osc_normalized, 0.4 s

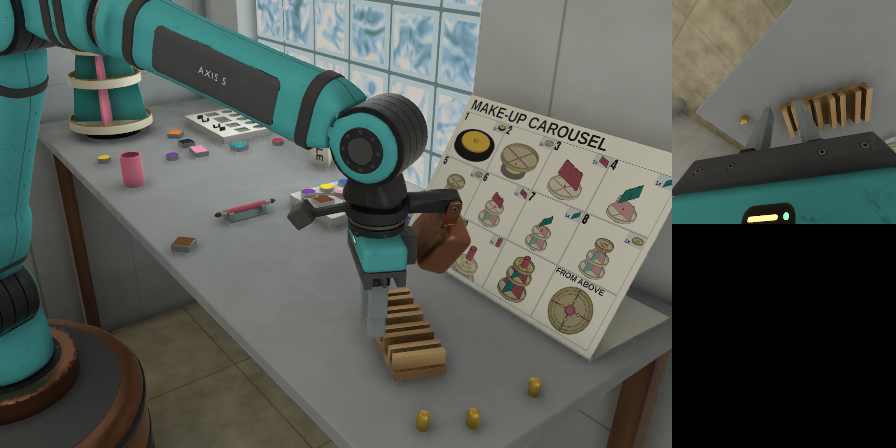R 118 -792 89, 0 0 -100, 76 65 0, 31. Base. Camera -443 -1094 516, 76 48 -43, 54 -84 0

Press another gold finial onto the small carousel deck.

[-0.208, -0.412, -0.144, 0.000, 0.000, 0.000, 0.43, 0.000, 0.000, 0.000]
